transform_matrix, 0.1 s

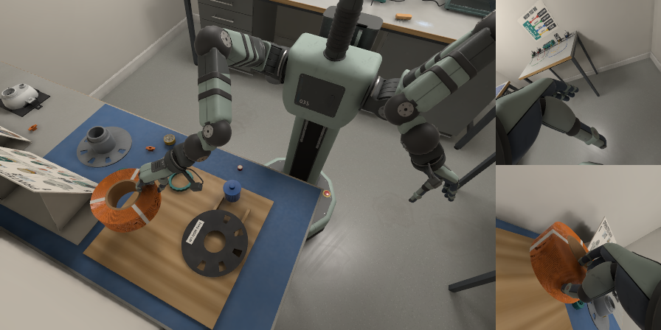R 631 -296 976, 23 -26 -94, 63 -69 35, 21, tips 12 16 104, 13 61 105, 5 37 53, -8 35 48. L 331 379 1041, 25 16 -96, 54 -84 0, 81, tips 13 10 103, 18 -89 104, 3 -89 105, -11 -90 102. Base. Camera 838 105 1631, -52 -25 -82, -47 88 2
right matrix: 0.742 0.632 0.226 0.631 0.671 -0.694 -0.261 -0.296 -0.008 0.345 -0.938 0.976; gripper: 0.021; thumb: 0.012 0.016 0.104; index: 0.013 0.061 0.105; middle: 0.005 0.037 0.053; ring: -0.008 0.035 0.048
left matrix: 0.805 0.539 0.247 0.331 0.515 -0.842 0.159 0.379 0.294 -0.001 -0.956 1.041; gripper: 0.081; thumb: 0.013 0.010 0.103; index: 0.018 -0.089 0.104; middle: 0.003 -0.089 0.105; ring: -0.011 -0.090 0.102
base: 0.000 0.000 0.000

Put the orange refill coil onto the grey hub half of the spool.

right matrix: 0.653 0.708 0.268 0.590 0.757 -0.608 -0.240 -0.330 -0.007 0.360 -0.933 0.979; gripper: 0.006; thumb: 0.018 0.057 0.085; index: 0.020 0.021 0.084; middle: 0.005 0.038 0.053; ring: -0.008 0.036 0.047
left matrix: 0.805 0.539 0.248 0.330 0.515 -0.842 0.160 0.378 0.295 -0.001 -0.956 1.041
